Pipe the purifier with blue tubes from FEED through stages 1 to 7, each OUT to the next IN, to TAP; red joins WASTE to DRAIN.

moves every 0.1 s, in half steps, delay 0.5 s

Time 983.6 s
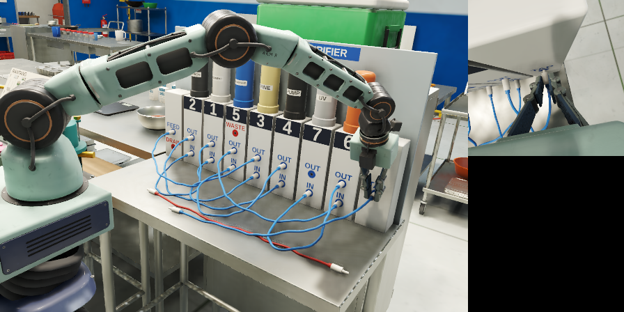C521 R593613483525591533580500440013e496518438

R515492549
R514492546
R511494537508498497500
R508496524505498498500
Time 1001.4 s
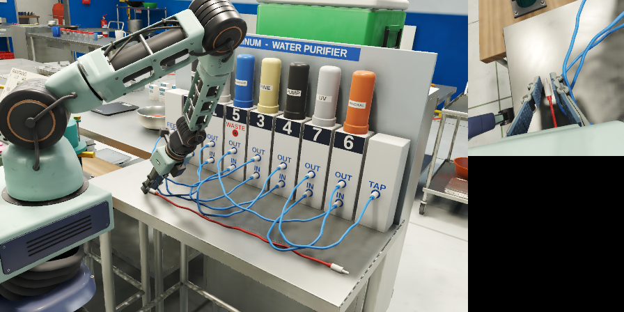C521 R442637528453578540565500576022e491513449

hold
R500500500500500500478
hold
hold
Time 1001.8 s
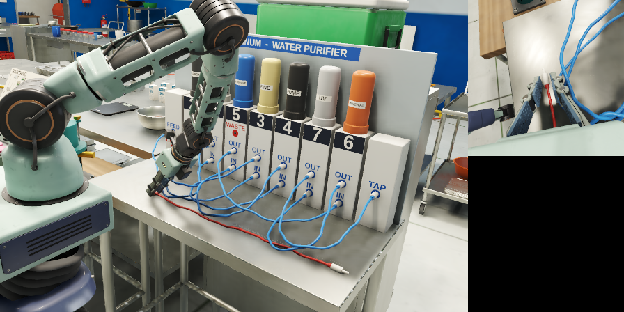C521 R446637525453578540565500576022e492512445

hold
hold
hold
hold
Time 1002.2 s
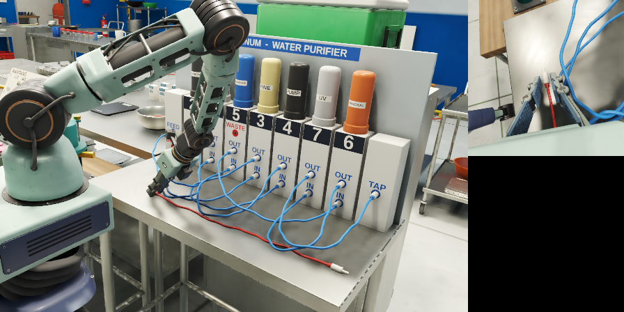C521 R446637524453578540565500576019e492512444

hold
R505474508
R509446516
R509428527499502497500
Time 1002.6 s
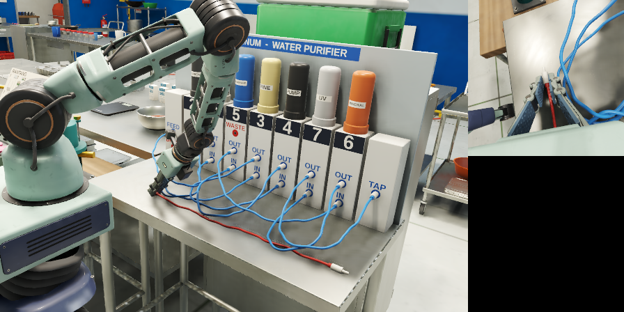C521 R446637524453578540565500576013e492512444

R505422536499506497500
R499418551501510496500
R494418560503514493500
R488424568501518492500
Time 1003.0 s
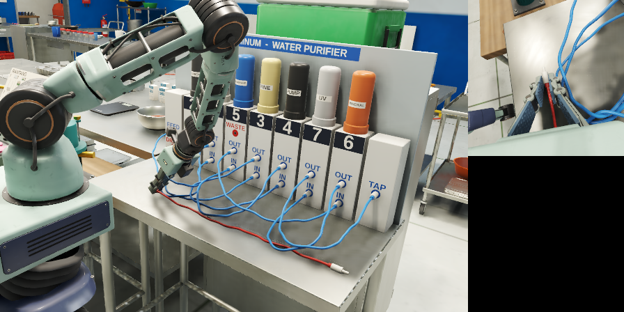C521 R447633526453578541565500576013e491510444

R483430573501520492500
R479448569502522490500
R478466562503526486500
R475480554502530484500
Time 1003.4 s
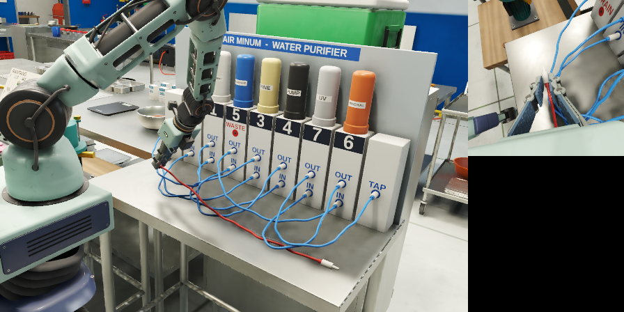C521 R448618533456579542568499573013e482497445

R475486548502532484500
R477490543501530486500
R479494537501524487500
R479496537502522488500
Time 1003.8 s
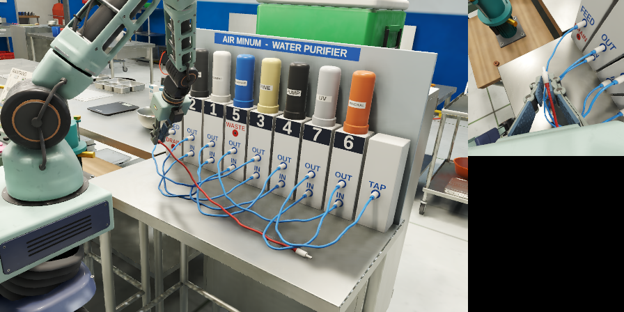C521 R445604548468582548578493562013e467485451

R481498533502522488500
R479500531500520489500
R477498532500520489500
R479500533500520489500
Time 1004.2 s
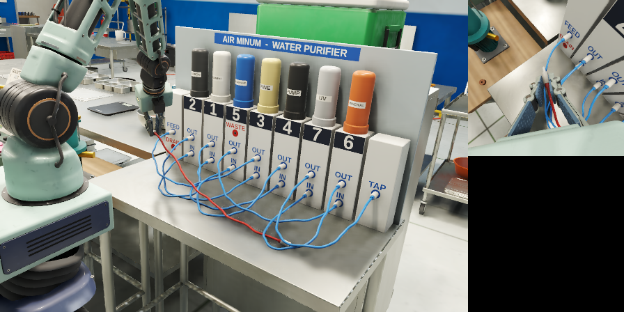C521 R439601560491584554589483542013e447477461

R478502534501520487500e383524530
R480502535502522488500e385534526
R480502541501526487500e369550528
R475502548501530486500e352574528
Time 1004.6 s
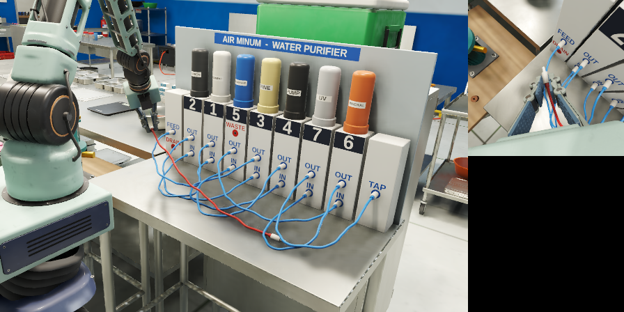C521 R435600567506584555593475528013e425476469

R475502554503532482500
R476504557503534482500
R482512553503534482500
R489526545503534482500
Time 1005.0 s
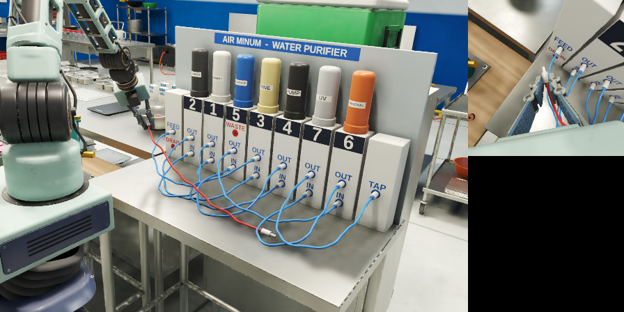C521 R431601574521582553594468512013e401481476

R498538533503532482500
R504548523502532484500
R511556517502532484500
R513558516502534484500
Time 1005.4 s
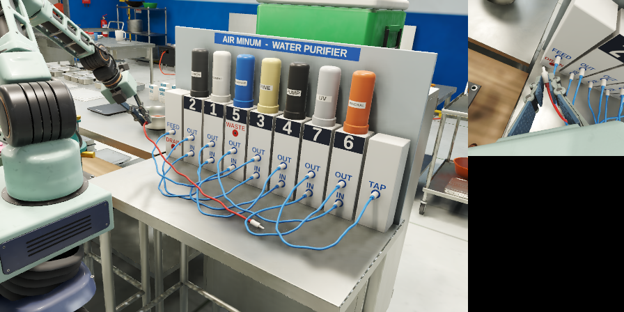C521 R426601586543578546590457490013e372499482

R514554514502530484500
R517548511502524488500
R524540505503514493500
R534534500501506498500
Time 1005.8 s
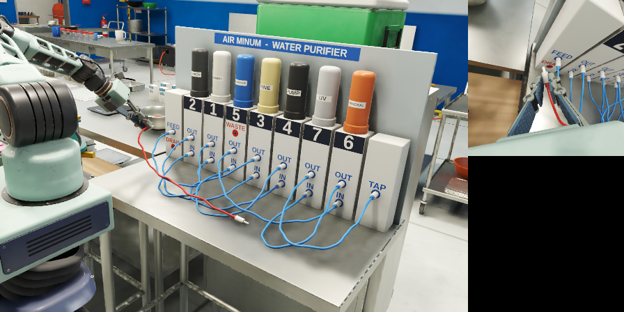C521 R425609593562571534578446468013e359527489

R539530498
R539526498
R529520498
R513508499
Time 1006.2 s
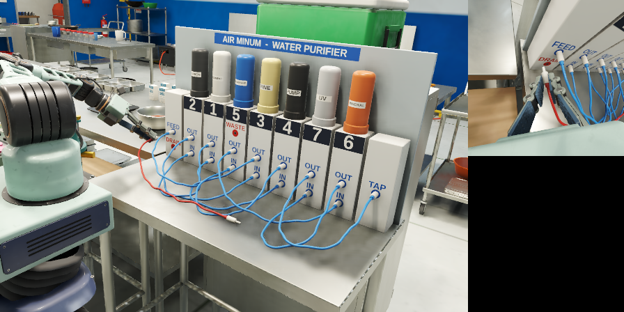C521 R429621595575563520564439453013e364550497

hold
hold
hold
hold
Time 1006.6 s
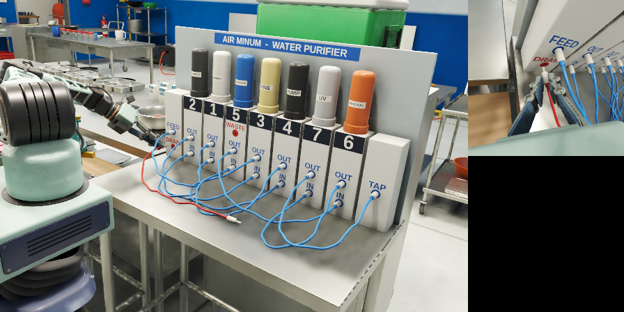C521 R436627595576562519563439452013e368555500

R501500498e508480507
Re517466511
Re523462513
Re525462514
Re540440520
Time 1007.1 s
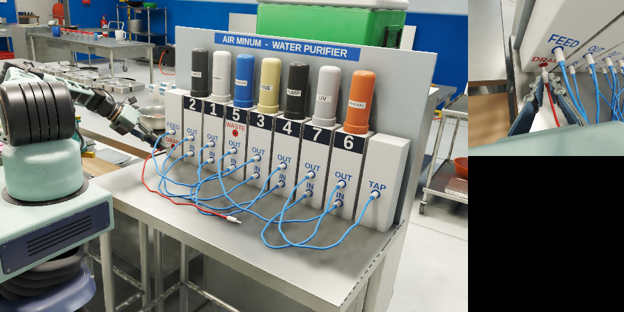C521 R438628595576562519563439452013e369555500

Re554426525
Re548446521
R499498504500500500500e538470513
Re538476513
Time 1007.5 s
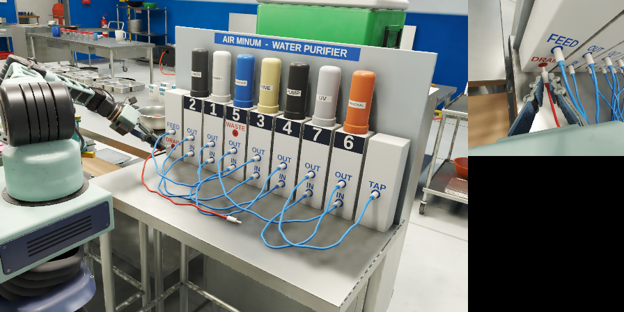C521 R438628594576562519563439452013e370553500

Re536480512
Re539480511
R500498500
hold
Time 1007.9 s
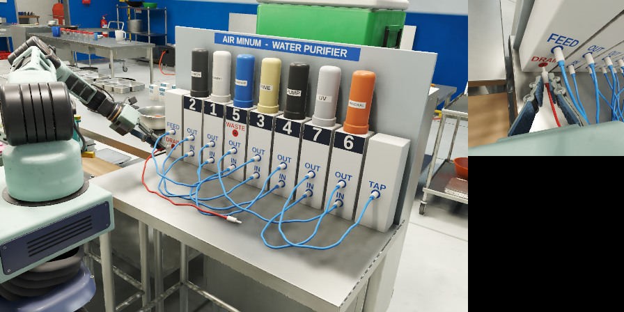C521 R438628594576563519563439452013e378543504

hold
R503502499
R504506500
R506506500
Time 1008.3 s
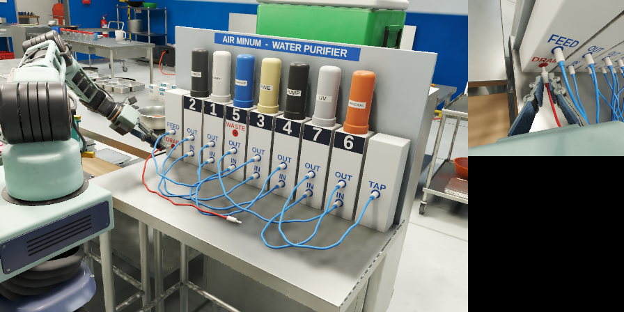C521 R438628595576563519563439452013e385538506

R507506503
R507506503
R507506503
R507502505
R505500504
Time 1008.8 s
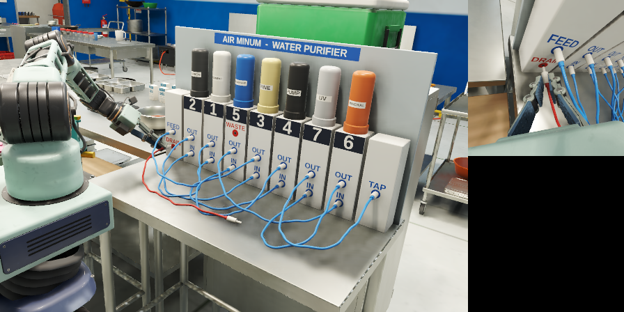C521 R438628595576563519563439452013e387538507

R505500504
R507500505501500498500
R508498507
R510498508
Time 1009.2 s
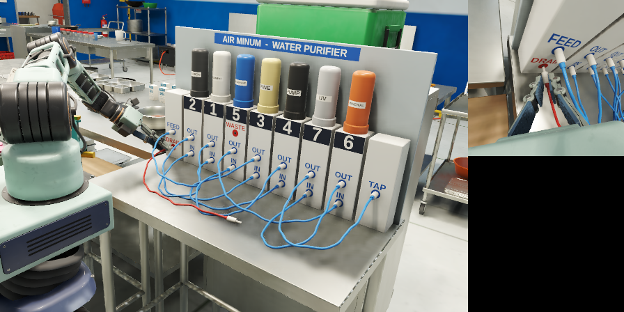C521 R440629595576563519563439452013e388539507

R512498509
R513498511503498499500
hold
hold
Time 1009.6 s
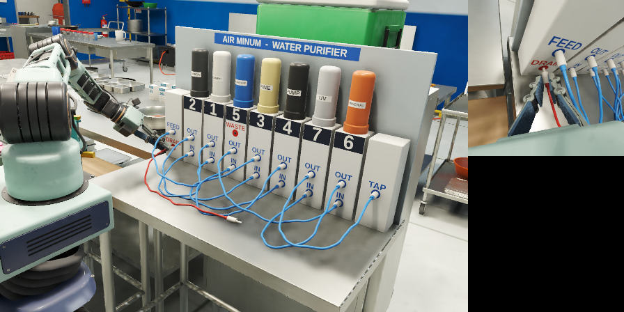C521 R441629596576562519562439452013e388540508

hold
R515498510
R522496515503498497500
R530496518504498495500
